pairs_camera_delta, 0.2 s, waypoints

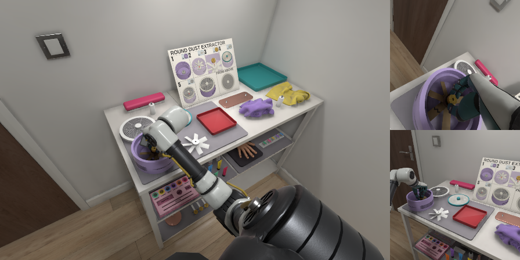R -157 69 726, -3 71 70, -76 -47 45, 17, tips 15 31 124, 24 64 125, 6 63 125, -10 41 57, -22 41 52. Base. Head -47 42. Camera 1425, 4 -72 -69

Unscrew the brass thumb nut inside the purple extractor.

position x=-1 y=+0 z=+1 rotation rx=+1.4 ry=-37.0 rz=-35.5 grip=-14 thumb thumb_x=+1 thumb_y=+16 thumb_z=-5 index index_x=-2 index_y=-9 index_z=-3 middle middle_x=+0 middle_y=-6 middle_z=-2 ring ring_x=+0 ring_y=+1 ring_z=-1 little little_x=+0 little_y=+0 little_z=-1 | base forward=+0 left=+0 turn_left=+0.0 | head pan=+0.2 tilt=+0.0
